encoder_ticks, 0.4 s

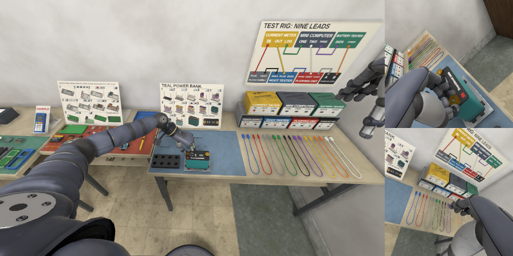R joints 113 53 -69 120 -93 102 -114, 445 -192 560, 0 0 -100, 100 0 0, 96, tips 15 -12 123, 21 106 124, 4 106 125, -13 107 122, -28 104 102. L joints 45 46 -59 79 102 -59 -70, 528 201 118, 2 -11 -99, -13 99 -11, 8, tips 18 -34 123, 23 -64 126, 5 -49 120, -10 -40 60, -21 -39 54. Torso joints 880. Base. Camera 127 28 740, 66 24 -71, 34 -94 0
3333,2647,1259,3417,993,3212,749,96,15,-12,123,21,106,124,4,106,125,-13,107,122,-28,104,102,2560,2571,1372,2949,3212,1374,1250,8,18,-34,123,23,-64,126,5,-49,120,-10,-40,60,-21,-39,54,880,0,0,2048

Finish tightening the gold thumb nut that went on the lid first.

3333,2648,1259,3418,994,3212,749,96,15,-12,123,21,106,124,4,106,125,-13,107,122,-28,104,102,2610,2504,1363,2837,3242,1214,1071,0,18,-64,109,20,-38,116,5,-49,121,-10,-41,57,-21,-40,52,880,0,0,2048
